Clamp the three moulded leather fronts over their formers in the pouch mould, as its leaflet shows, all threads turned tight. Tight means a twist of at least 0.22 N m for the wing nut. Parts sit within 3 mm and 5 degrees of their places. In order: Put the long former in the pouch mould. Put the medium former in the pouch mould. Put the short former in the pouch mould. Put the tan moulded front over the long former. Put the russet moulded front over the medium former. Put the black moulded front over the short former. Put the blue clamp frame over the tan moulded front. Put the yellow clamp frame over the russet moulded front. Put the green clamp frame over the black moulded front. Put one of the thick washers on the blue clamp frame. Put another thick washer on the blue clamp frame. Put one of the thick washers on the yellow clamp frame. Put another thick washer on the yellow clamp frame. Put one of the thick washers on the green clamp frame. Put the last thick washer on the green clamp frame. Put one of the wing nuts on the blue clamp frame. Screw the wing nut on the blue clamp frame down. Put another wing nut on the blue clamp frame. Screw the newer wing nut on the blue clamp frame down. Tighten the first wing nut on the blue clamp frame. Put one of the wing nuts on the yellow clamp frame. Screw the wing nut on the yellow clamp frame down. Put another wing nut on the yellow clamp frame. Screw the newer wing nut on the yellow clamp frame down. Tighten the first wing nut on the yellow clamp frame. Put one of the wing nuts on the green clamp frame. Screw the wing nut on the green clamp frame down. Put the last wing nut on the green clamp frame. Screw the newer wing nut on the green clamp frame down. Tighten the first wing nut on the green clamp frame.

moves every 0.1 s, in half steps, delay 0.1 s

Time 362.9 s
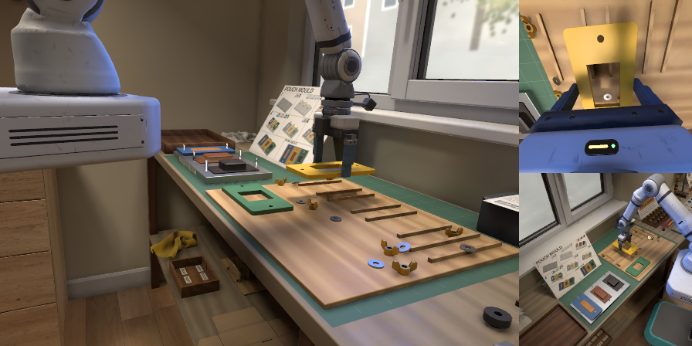C514 R542552453500600500542500409099e499414432

R425500581
R424498582
R424498582
R424498582
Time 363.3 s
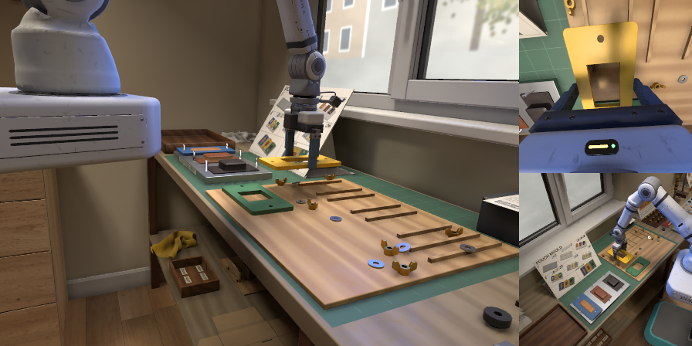C514 R526552471500600500542500409099e491412444

R425500584
R424500582
R424500582
R424498582
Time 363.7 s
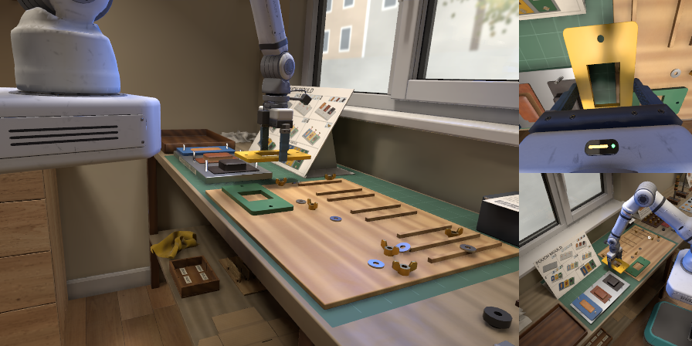C514 R510552488500600500542500409099e481411455

R425498581
R425498581
R424498582
R424500582
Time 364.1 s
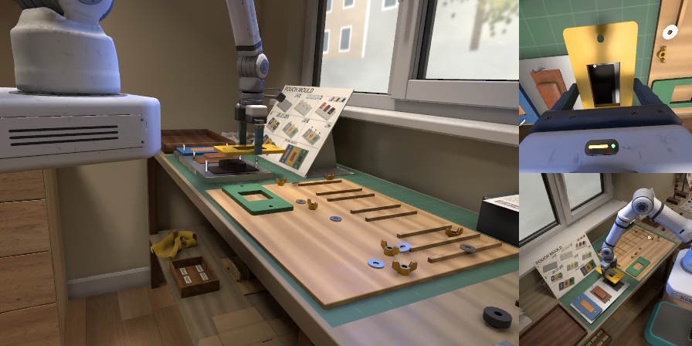C514 R494552506500600500542500409099e470413465

R424500582
R425502581
R427504578
R441516563
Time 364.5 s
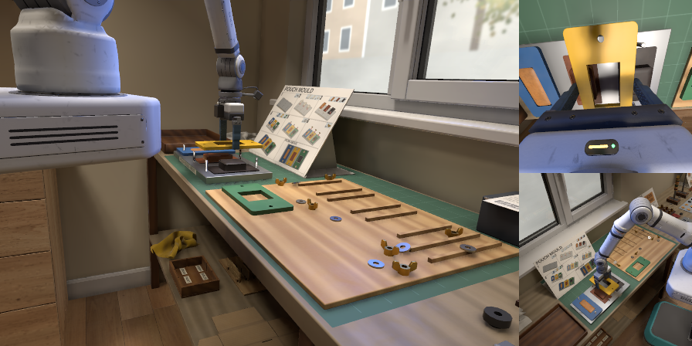C514 R480552521500600500542500409099e459416474

R459522547
R480516523
R492504507
hold
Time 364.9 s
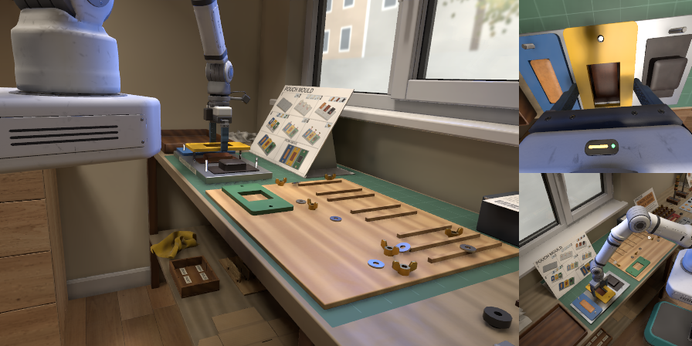C514 R471556531500600500542500409099e453422480

hold
R502504501
R502508501500498500500
R501514498
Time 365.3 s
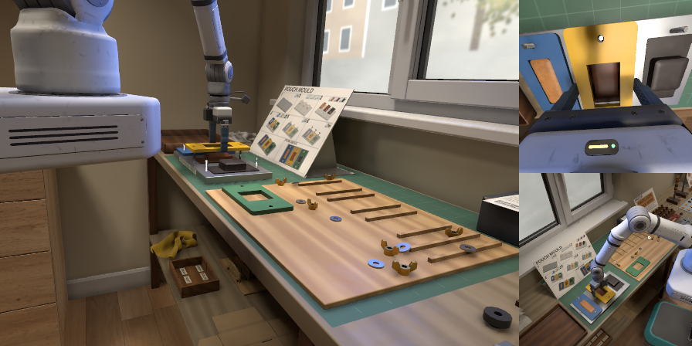C514 R471556531500600500542500409099e453422480

R501516498
R500518500
R500518500
R500520500
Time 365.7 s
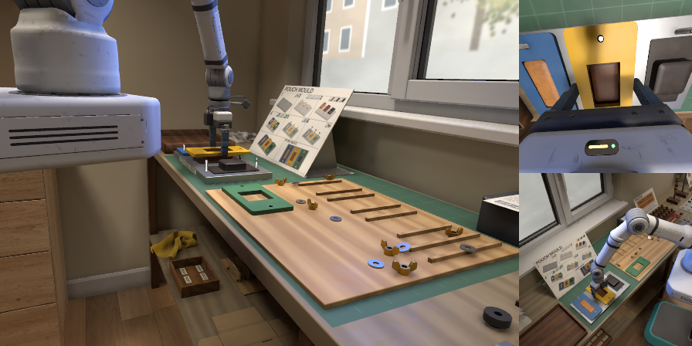C514 R471560531500600500543500410099e453424481

R500518500
R500518500
R500518500
hold
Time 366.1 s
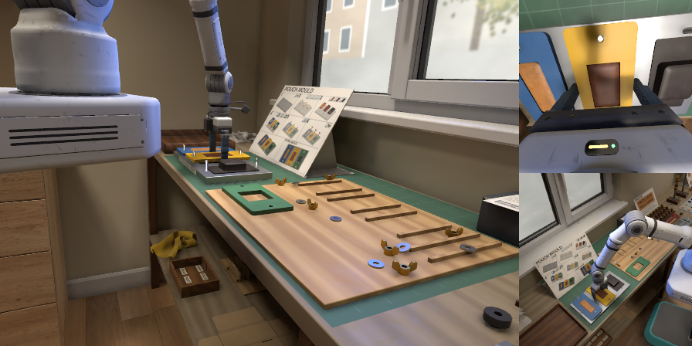C514 R471564531500600500543500409099e454428483

R500502500
hold
hold
R500502500500500500511
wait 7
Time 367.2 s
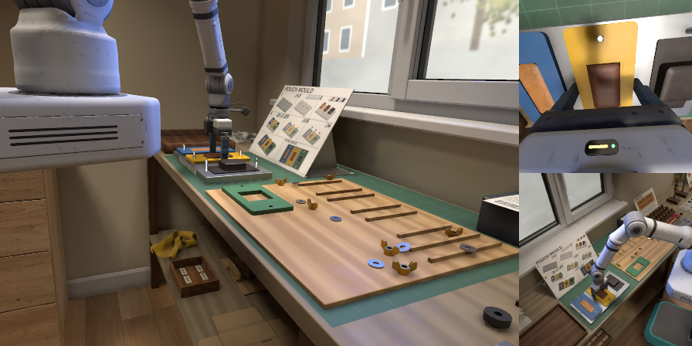C514 R471565531500600500542500409099e454429483

hold
hold
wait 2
R501466496500506500500
R504434485500514500500
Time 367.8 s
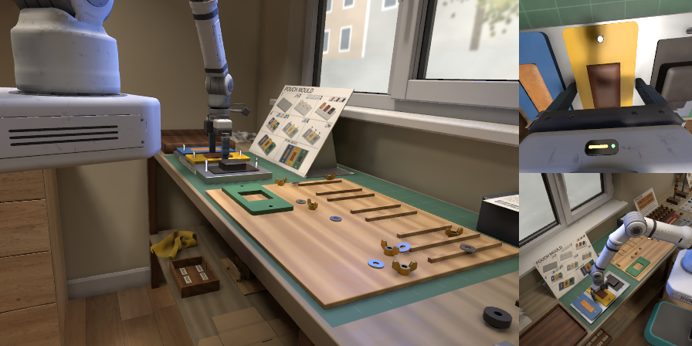C514 R471566531500600500543500409110e454429483

R515430454502530501500
R526452417500546500500
R536474399500554500500
R538488393500556500500
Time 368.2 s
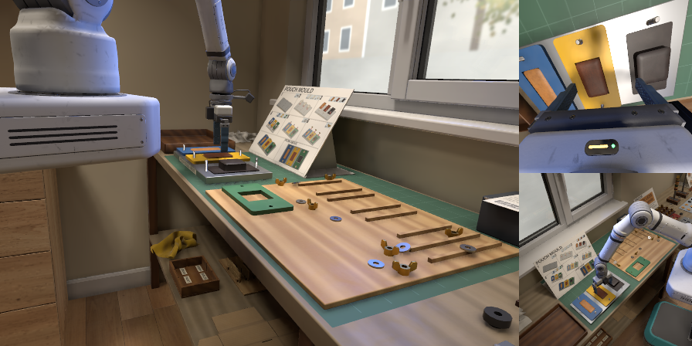C514 R474554522500600501523501403110e455416475

R537498390500556500500
R537500390498556499500
R537500390497556500500
R537500390499556502500
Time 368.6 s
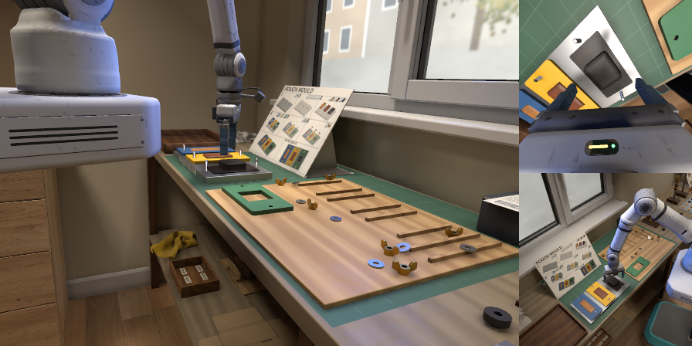C514 R481552502500600501487501401110e463408466

R537500390500556500500
R539500391500556500500
R537500390498556499500
R539502391498556499500
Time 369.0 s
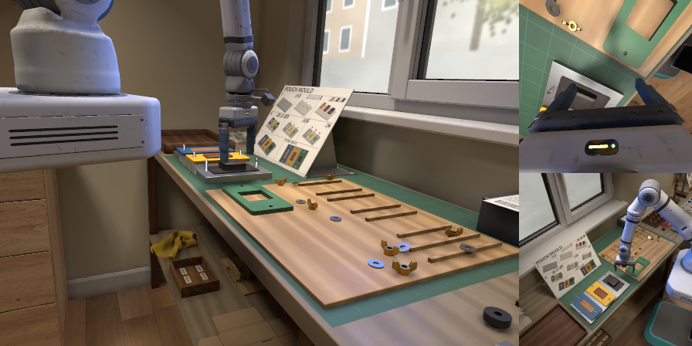C514 R489552479500600501448501414110e472404455

R537506390500556500500
R536512394500552500500
R529524416498542499500
R519534446498528499500
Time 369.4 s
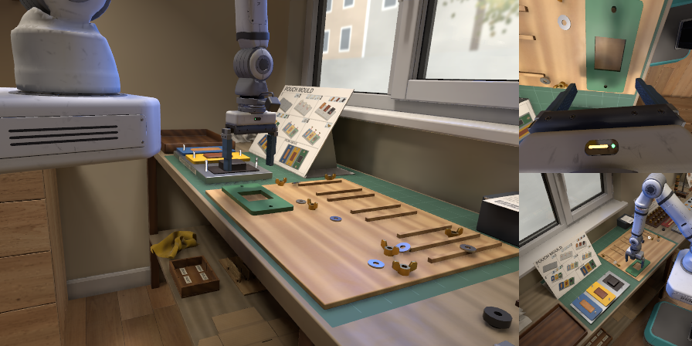C514 R496553456500600501418501442110e483403442

R508526473499514502500
hold
R501498498500500500500
hold
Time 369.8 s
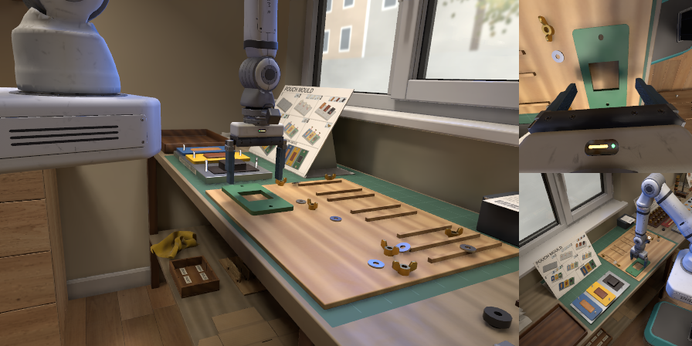C514 R500558446500600500409500458110e489407440

hold
hold
R500524500
R503548500
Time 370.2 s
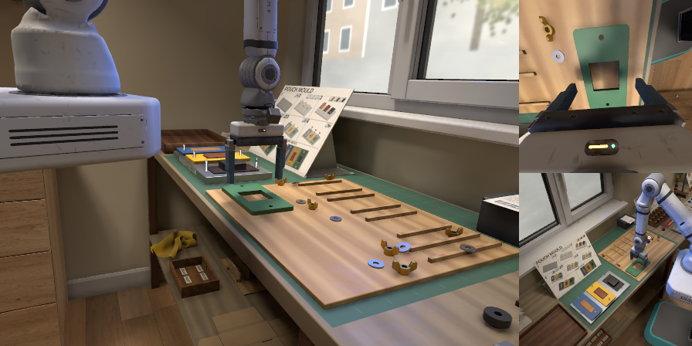C514 R500558446500600500409500458110e489407440

R503548500
R503532500
R498520499
R500516500
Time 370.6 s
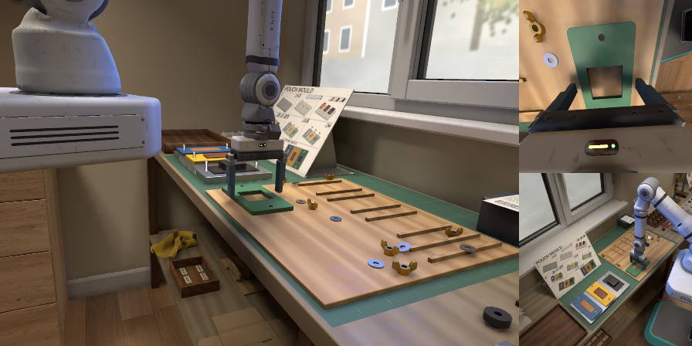C514 R500566446500600500409500458110e494415443

R500510500
hold
hold
R500500500500500500460
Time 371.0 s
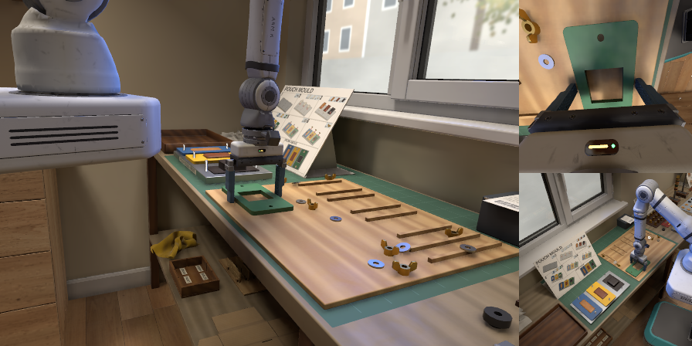C514 R500569446500600500409500458110e495417443

R502500501500500500460
R500500500500500500460
R500498500500500500460
R500498500500500500490
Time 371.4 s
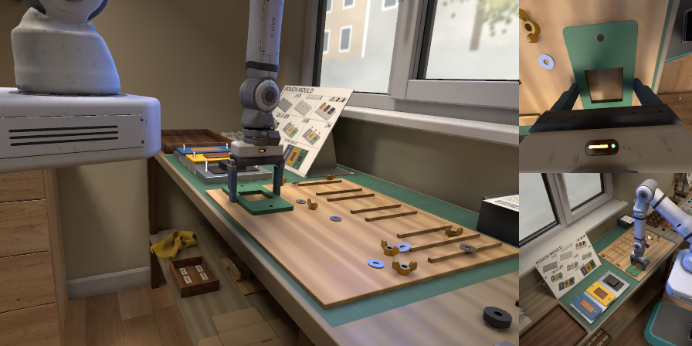C514 R500569446500600500409500458100e496417443

R500500500500500500490
R500500500500500500490
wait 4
R498468499500498500500
R498438503500490500500
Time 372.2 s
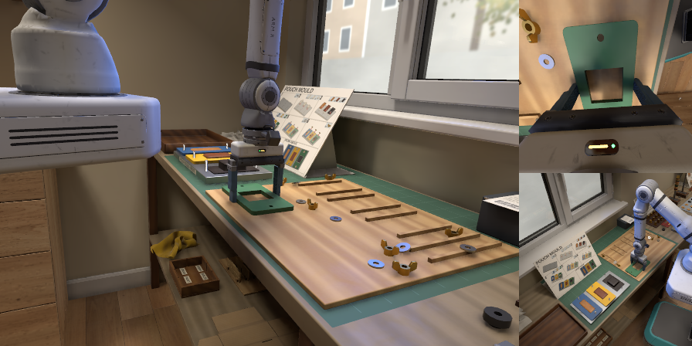C514 R500569446500600500409500458099e496417443

R492426524500468500500
R485436546500448500500
R482454569500438500500
R476472580500436500500
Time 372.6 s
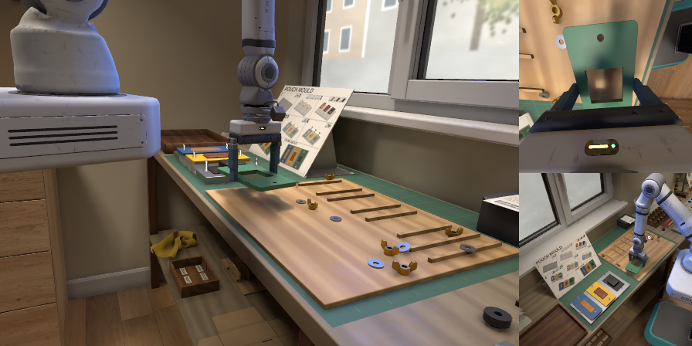C514 R499557449500600500417500444099e486405442

R473488588500434500500
R474496589500434500500
R474498589500436500500
R473498588502436501500
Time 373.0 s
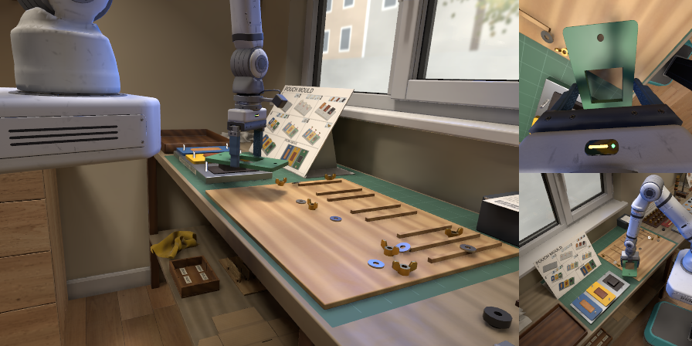C514 R494552468501600500457500410099e476404451

R473500588502436501500
R473500588500436500500
R474502589500436500500
R475506584500438500500
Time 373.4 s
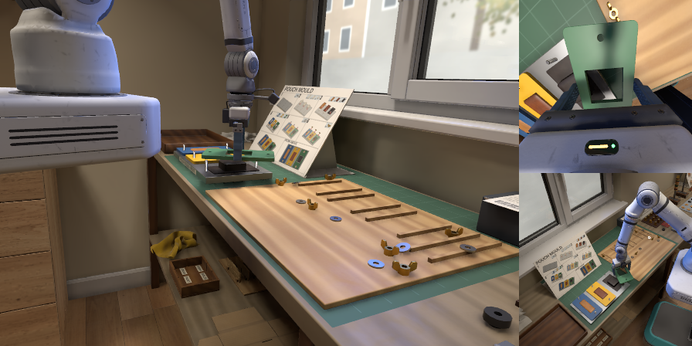C514 R488552487500600500503500400099e469406460

R479516570502450501500
R484522551502464501500
R492516527502482501500
hold
